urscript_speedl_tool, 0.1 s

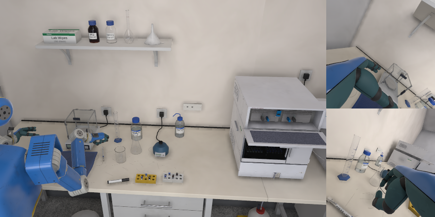R -405 1087 1504, 18 90 39, 91 -31 29, 6, tips 17 32 105, 18 62 107, 6 44 74. L -793 942 1420, 83 27 50, 54 -12 -83, 96, tips 15 12 123, 21 -106 124, 4 -106 125. Base. Camera 2131, 0 48 88, 100 0 0

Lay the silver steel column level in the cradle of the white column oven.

speedl(in_tool([0.113, -0.090, 0.037, -0.47, -0.45, 0.13]), a=5) # right
rq_move(229) # right
set_thumb([0.000, 0.000, 0.000]) # right
set_index([0.000, 0.000, 0.000]) # right
set_middle([0.000, 0.000, 0.000]) # right
speedl(in_tool([0.000, 0.000, 0.000, 0.00, 0.00, 0.00]), a=5) # left
rq_move(0) # left
set_thumb([0.000, 0.000, 0.000]) # left
set_index([0.000, 0.000, 0.000]) # left
set_middle([0.000, 0.000, 0.000]) # left
set_base([0.000, 0.000, 0.00])
